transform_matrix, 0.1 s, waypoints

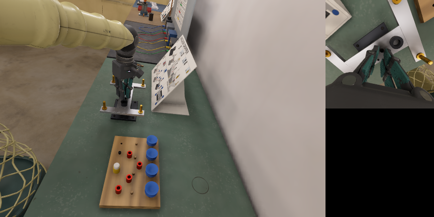R 751 32 956, -1 0 -100, -82 -57 1, 16. Camera 762 -584 1390, 21 75 -62, 98 -13 17
matrix: 0.572 -0.820 -0.009 0.751 -0.820 -0.572 -0.003 0.032 -0.003 0.009 -1.000 0.956; gripper: 0.016

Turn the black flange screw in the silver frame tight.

matrix: 0.929 -0.370 -0.012 0.745 -0.370 -0.929 0.003 0.024 -0.012 0.001 -1.000 0.956
